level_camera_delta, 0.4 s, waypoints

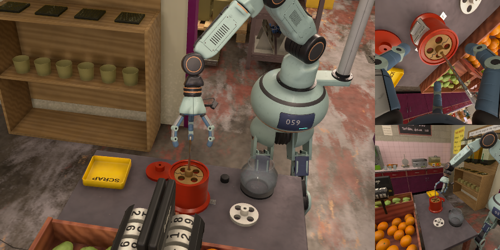R 44 820 1112, 2 91 -42, 4 -42 -91, 107, tips 0 -62 146, 53 31 147, -53 31 147. Camera 1786, 2 56 83, 100 -3 0

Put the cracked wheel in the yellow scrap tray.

R491529479496502500501t500500500i500500500m499501500
